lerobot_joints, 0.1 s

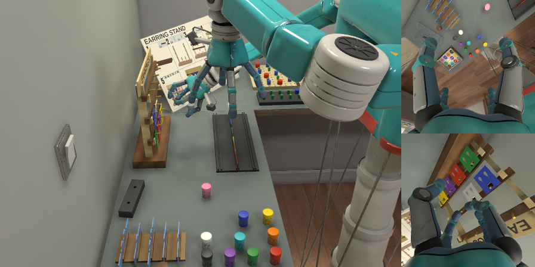R joints 31 47 -44 105 9 -70 70, 562 -316 191, 75 -17 -63, 62 -14 77, 72, tips 0 -58 123, 1 0 118, 0 28 123, -30 0 123. L joints 91 42 -62 92 -81 102 -19, 457 120 428, 0 0 -100, 1 -100 0, 126, tips 0 73 123, 73 0 123, 0 -73 123, -73 0 123. Torso joints 589. Base. Camera 559 861 812, -5 -84 -54, -100 8 -3
{"right_j1.pos": 31.2, "right_j2.pos": 47.2, "right_j3.pos": -44.0, "right_j4.pos": 105.0, "right_j5.pos": 8.8, "right_j6.pos": -70.4, "right_j7.pos": 69.6, "right_grip.pos": 57, "right_thumb_x.pos": 0.0, "right_thumb_y.pos": -57.6, "right_thumb_z.pos": 123.4, "right_index_x.pos": 0.7, "right_index_y.pos": 0.0, "right_index_z.pos": 118.5, "right_middle_x.pos": 0.0, "right_middle_y.pos": 27.6, "right_middle_z.pos": 123.3, "right_ring_x.pos": -29.9, "right_ring_y.pos": 0.0, "right_ring_z.pos": 123.0, "left_j1.pos": 91.2, "left_j2.pos": 42.2, "left_j3.pos": -62.2, "left_j4.pos": 92.2, "left_j5.pos": -81.1, "left_j6.pos": 102.1, "left_j7.pos": -18.9, "left_grip.pos": 100, "left_thumb_x.pos": 0.0, "left_thumb_y.pos": 72.7, "left_thumb_z.pos": 123.1, "left_index_x.pos": 72.8, "left_index_y.pos": 0.0, "left_index_z.pos": 123.1, "left_middle_x.pos": 0.0, "left_middle_y.pos": -72.8, "left_middle_z.pos": 123.1, "left_ring_x.pos": -72.8, "left_ring_y.pos": 0.0, "left_ring_z.pos": 123.1, "t1.pos": 589.3, "forward.pos": 0.0, "left.pos": 0.0, "turn_left.pos": 0.0}

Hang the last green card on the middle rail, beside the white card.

{"right_j1.pos": 28.2, "right_j2.pos": 50.7, "right_j3.pos": -42.8, "right_j4.pos": 113.4, "right_j5.pos": 16.0, "right_j6.pos": -76.4, "right_j7.pos": 68.7, "right_grip.pos": 57, "right_thumb_x.pos": 0.0, "right_thumb_y.pos": -57.4, "right_thumb_z.pos": 123.1, "right_index_x.pos": 1.1, "right_index_y.pos": 0.0, "right_index_z.pos": 118.7, "right_middle_x.pos": 0.0, "right_middle_y.pos": 27.9, "right_middle_z.pos": 123.4, "right_ring_x.pos": -30.0, "right_ring_y.pos": 0.0, "right_ring_z.pos": 123.0, "left_j1.pos": 91.2, "left_j2.pos": 42.2, "left_j3.pos": -62.2, "left_j4.pos": 92.2, "left_j5.pos": -81.2, "left_j6.pos": 102.1, "left_j7.pos": -18.9, "left_grip.pos": 100, "left_thumb_x.pos": 0.0, "left_thumb_y.pos": 72.7, "left_thumb_z.pos": 123.1, "left_index_x.pos": 72.8, "left_index_y.pos": 0.0, "left_index_z.pos": 123.1, "left_middle_x.pos": 0.0, "left_middle_y.pos": -72.8, "left_middle_z.pos": 123.1, "left_ring_x.pos": -72.8, "left_ring_y.pos": 0.0, "left_ring_z.pos": 123.1, "t1.pos": 589.3, "forward.pos": 0.0, "left.pos": 0.0, "turn_left.pos": 0.0}
